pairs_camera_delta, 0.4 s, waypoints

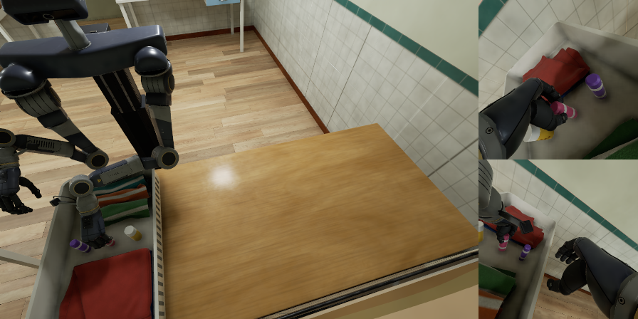R -746 155 767, 16 75 65, 16 63 -76, 50, tips 15 14 124, 21 79 125, 4 79 125, -12 79 122, -28 81 109. L -538 304 830, 1 60 80, -16 -79 59, 20, tips 16 -28 125, 21 -63 126, 4 -63 126, -13 -57 122, -28 -59 109. Base. Camera 1733, -1 -59 -80

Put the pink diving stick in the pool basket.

R: position x=+0 y=+0 z=+0 rotation rx=+0.0 ry=+0.1 rz=+0.1 grip=+1 thumb thumb_x=+0 thumb_y=+0 thumb_z=+0 ring ring_x=+0 ring_y=-1 ring_z=+0 little little_x=+0 little_y=+0 little_z=+0 | L: position x=+0 y=+4 z=+4 grip=-15 thumb thumb_x=+0 thumb_y=-14 thumb_z=-4 index index_x=-1 index_y=+8 index_z=-2 middle middle_x=+0 middle_y=+7 middle_z=-3 ring ring_x=+0 ring_y=+0 ring_z=+0 little little_x=+0 little_y=+0 little_z=+0 | base forward=+0 left=+0 turn_left=+0.0
